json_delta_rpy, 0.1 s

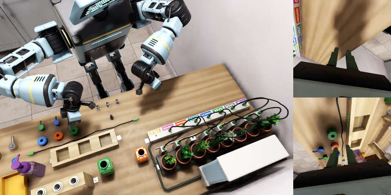R 463 -360 985, 15 -42 -89, 98 -3 18, 23. L 495 110 978, 7 42 -91, -98 -14 -14, 23. Base. Camera 906 -235 1833, -39 27 -88, 53 84 2

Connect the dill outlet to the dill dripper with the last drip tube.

{"right": {"position": {"x": -5.1, "y": -10.8, "z": -3.0}, "rotation": {"roll": -2.8, "pitch": 1.7, "yaw": 1.8}}, "left": {"position": {"x": -6.9, "y": -2.9, "z": -1.0}, "rotation": {"roll": 2.8, "pitch": 1.4, "yaw": -1.4}}}
